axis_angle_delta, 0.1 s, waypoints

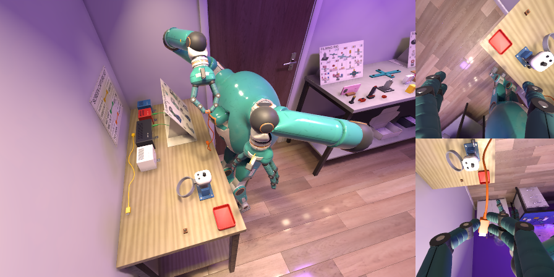R 289 216 449, 15 62 -77, -97 24 0, 10, tips 0 -16 145, 12 11 146, -12 12 146. L 225 440 295, 0 0 -100, 53 -85 0, 126, tips 0 75 145, 12 -74 147, -12 -74 147. Base. Camera 494 736 837, -25 -68 -69, -91 41 -7

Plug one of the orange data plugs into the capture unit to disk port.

right position: 0.0 0.0 -0.1; rotation: -0.99 0.09 -0.04 0.5; gripper: 0.0; thumb: 0.0 1.0 -0.4; index: 0.0 -0.6 -0.2; middle: 0.0 -0.7 -0.3
left position: 0.1 0.0 0.0; rotation: -0.26 0.86 -0.43 0.5
base: 0.1 0.0 0.0
